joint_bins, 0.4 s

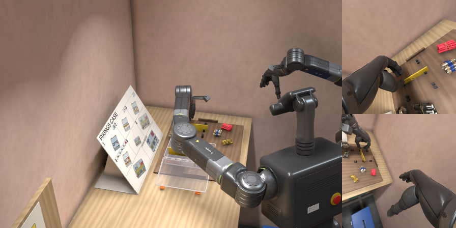R joints 136 46 -83 106 -91 94 -121, 501 -182 275, 0 0 -100, 100 0 0, 96, tips 15 -12 123, 21 106 124, 4 106 125, -13 107 122, -28 104 102. L joints 110 19 -93 50 101 -57 -8, 729 95 82, 0 0 -100, -79 62 0, 13, tips 15 -33 124, 24 -61 126, 6 -61 125, -10 -40 66, -22 -39 59. Torso joints 149. Camera -765 920 1221, 75 -36 -55, -44 -90 -1

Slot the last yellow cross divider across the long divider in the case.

128 128 128 128 128 128 128 255 128 128 128 128 128 128 128 128 128 128 128 128 128 128 128 118 130 128 132 122 137 129 19 128 125 128 128 132 128 128 131 128 128 128 128 128 128 128 128
